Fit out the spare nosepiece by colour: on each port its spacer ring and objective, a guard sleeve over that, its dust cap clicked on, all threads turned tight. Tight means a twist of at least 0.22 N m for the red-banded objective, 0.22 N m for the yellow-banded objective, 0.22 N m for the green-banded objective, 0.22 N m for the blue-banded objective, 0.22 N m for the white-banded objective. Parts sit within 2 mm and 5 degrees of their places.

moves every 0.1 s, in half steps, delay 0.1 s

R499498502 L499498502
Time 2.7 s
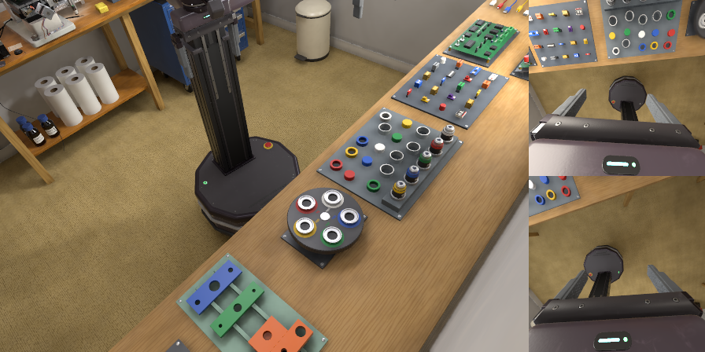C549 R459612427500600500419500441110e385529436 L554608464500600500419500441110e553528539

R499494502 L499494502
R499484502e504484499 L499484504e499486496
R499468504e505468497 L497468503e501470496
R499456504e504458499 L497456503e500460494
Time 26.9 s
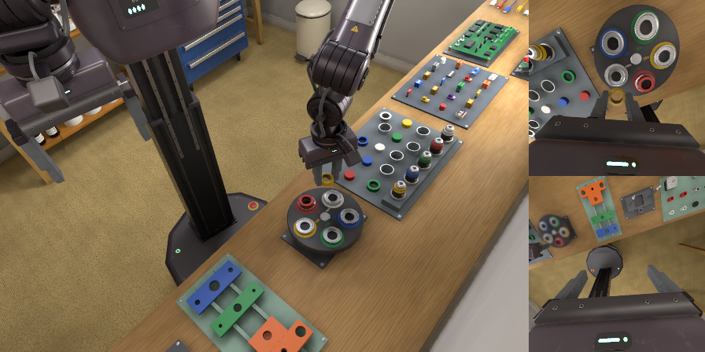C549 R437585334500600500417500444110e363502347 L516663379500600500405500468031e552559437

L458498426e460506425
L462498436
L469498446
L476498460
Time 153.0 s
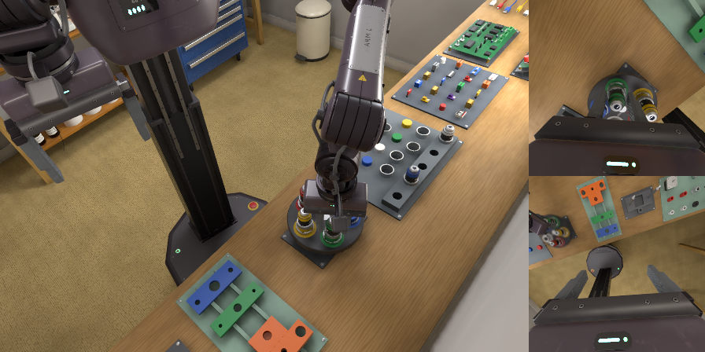C549 R436585334500600500417500444110e363502347 L517665350500600501400500505036e537572417

L499498502498394499500e499498498
L501500504500400500463
L501498502500428500500
L499500504500460500500
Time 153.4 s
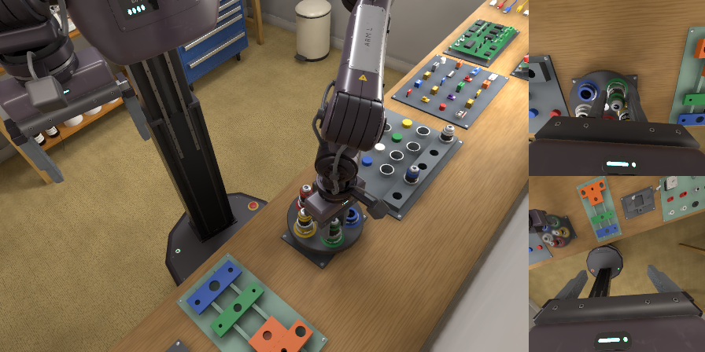C549 R436585334500600500417500444110e363502347 L518665350500600500427500431036e538572417

L499498502500482500500
hold
hold
hold
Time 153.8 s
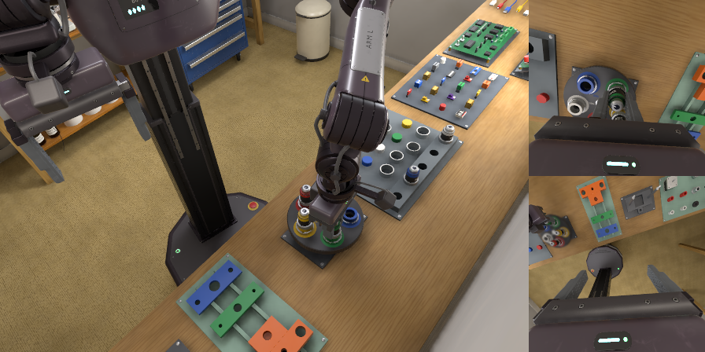C549 R436585334500600500417500444110e363502347 L517665350500600500442500419027e537574418

hold
L499498502500532500500e500486494
L499498502500568500500
L499498502500588500500
L499498502500600500500
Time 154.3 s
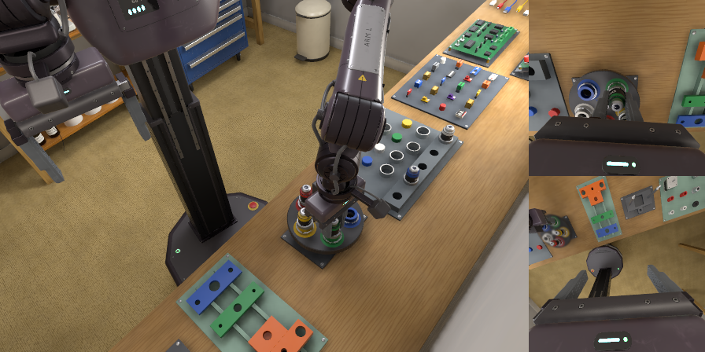C549 R436585335500600500417500444110e363503347 L517665350500600501418500443027e538572417

L499498502500606500500
L499498502500606500500e497472487
L499498502500606500500
L499498502500606500500
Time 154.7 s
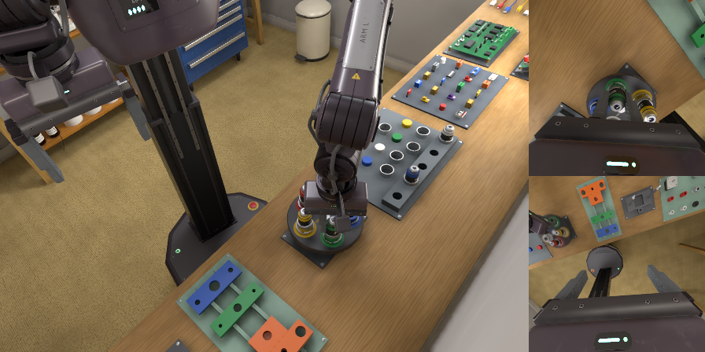C549 R436585335500600500417500444110e363503347 L517665350500600500402500520027e538567415

L499498502500608500500
L499498502500608500500e492468483
L499498502500606500500
L499498502500606500500
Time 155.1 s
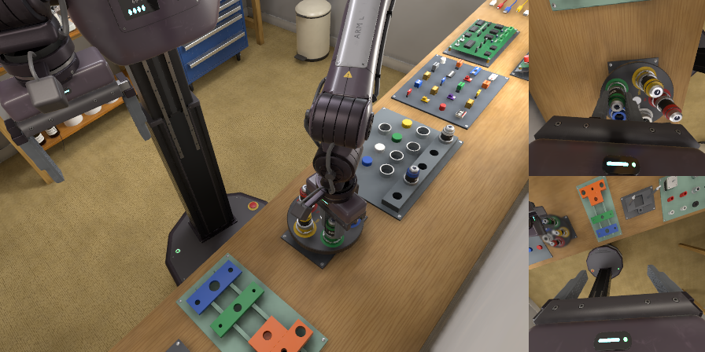C549 R436585335500600500417500444110e363503347 L518665350500600500449500586027e537560413

L499498502500606500500
L499498502500606500500
L499498502500606500500e486472482
L499498502500608500500
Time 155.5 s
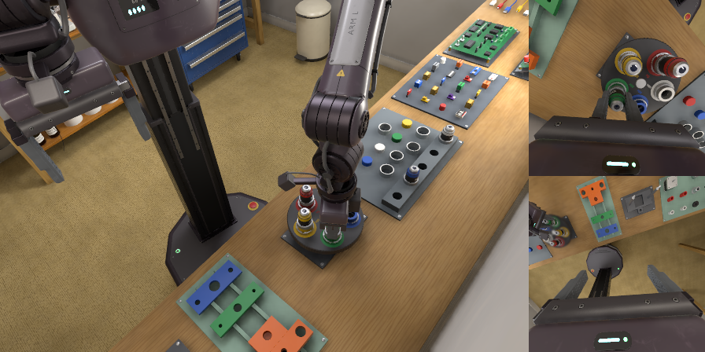C549 R436585334500600500417500444110e363503347 L518665350500600500528500596027e536555410

L499498502500606500500
Re503500497 L499498502500606500500e492490492
L499498504500608500500e497502497
L499498504500606500500e501506498
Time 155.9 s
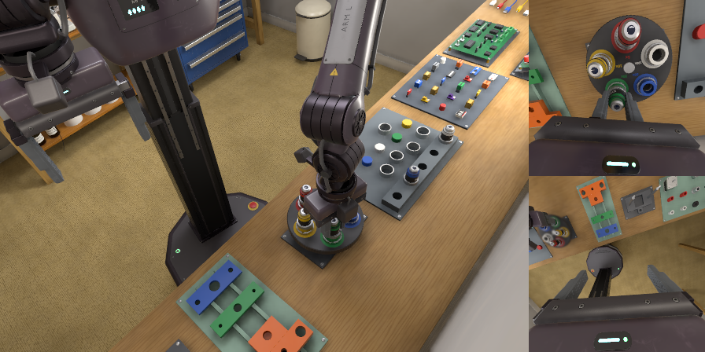C549 R436585334500600500417500444110e363503347 L517665350500600500589500545027e534549408

L499498504500606500500e498508499
L499498504500606500500e501508498
L499498504500606500500e497504497
L499498504500608500500e495500495
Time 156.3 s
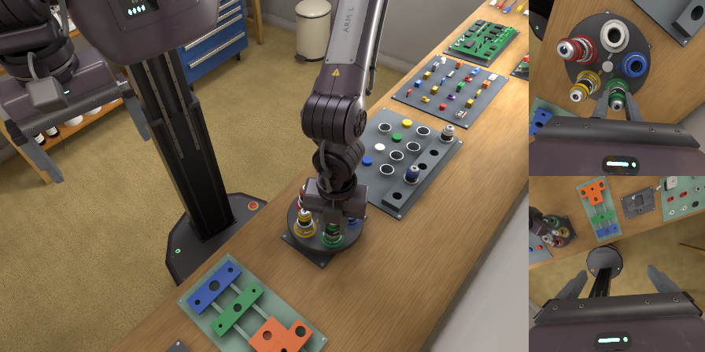C549 R436585334500600500417500444110e363503347 L517665350500600500594500465027e534550409

L499498502500608500500e495504495
L499498502500606500500e497506495
L499498504500606500500
L499498504500602500510e489486489
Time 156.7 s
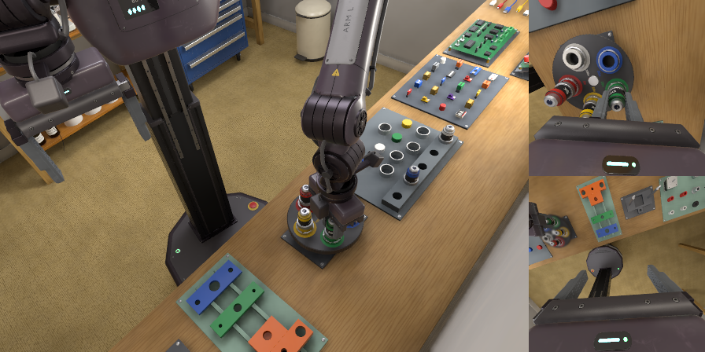C549 R436585335500600500417500444110e363503347 L517665350500600500538500407027e534550408

L499498504500572500500
L499498504500540500500
L499498504500518500500
hold
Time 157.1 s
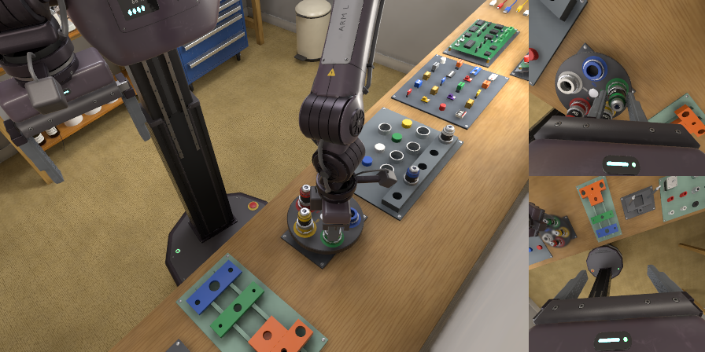C549 R436585334500600500417500444110e363503347 L517665350499600500491500400037e533547407

hold
hold
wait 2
L499498502500468500500
L499498502500434500500
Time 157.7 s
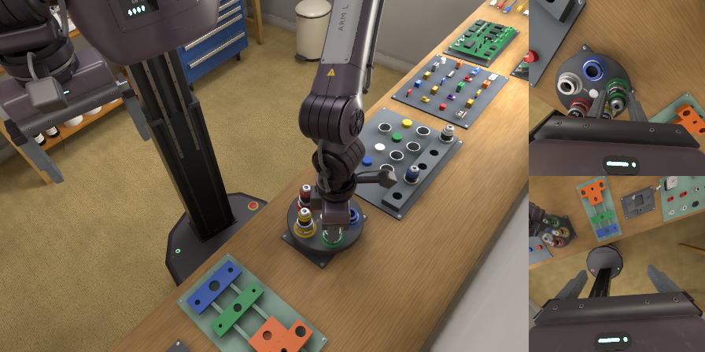C549 R436585334500600500417500444110e363503347 L517665350500600500494500400037e533547407

L501500502500412500500
L501500502500400500500
L499498502498394499500
L499498502498394499500
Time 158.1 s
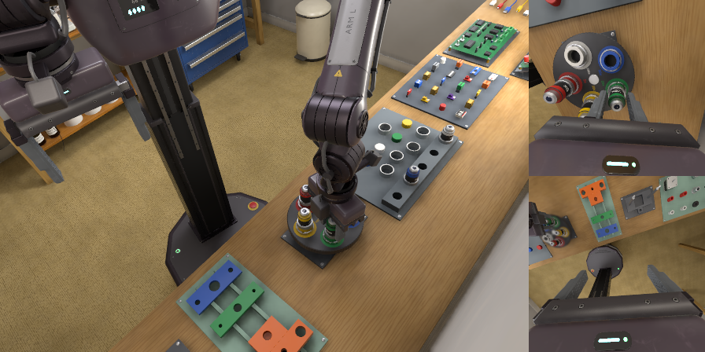C549 R436585334500600500417500444110e363503347 L517665350499600500560500420037e535552409

L499498504500394500500
L499498504500394500500
L499500502500394500500
L501500502500394500500
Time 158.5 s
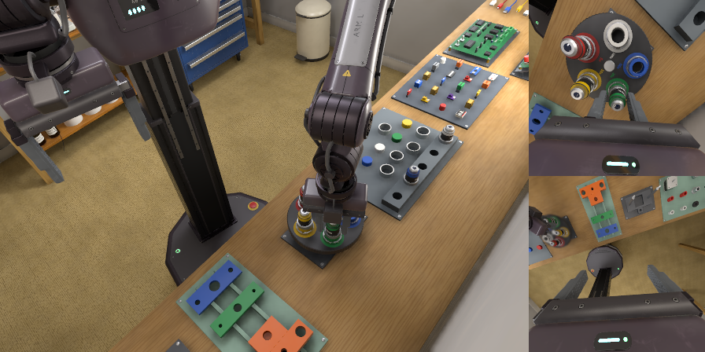C549 R436585334500600500417500444110e363503347 L517665350500600500599500490037e537559413

L501498502500394500500
L499498502500394500500
L499498504500394500500e497520503
L499500504500394500500
